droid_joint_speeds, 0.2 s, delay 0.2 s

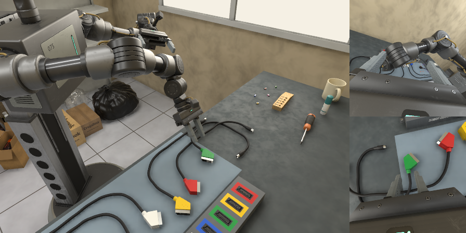R joints 98 -10 -127 71 -76 -11 28, 645 -97 68, 45 -39 -81, -59 -80 6, 34. L joints 50 45 -30 137 -43 -13 -71, 476 82 352, 43 -90 -7, -85 -43 30, 110. Torso joints 700. Camera 668 -766 690, -13 78 -61, 99 14 -4

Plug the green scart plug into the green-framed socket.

[-0.06, 0.01, -0.03, -0.14, 0.06, 0.08, -0.15, 0.69, 0.00, 0.00, 0.00, 0.00, 0.00, 0.00, 0.00, 0.00, 0.000]
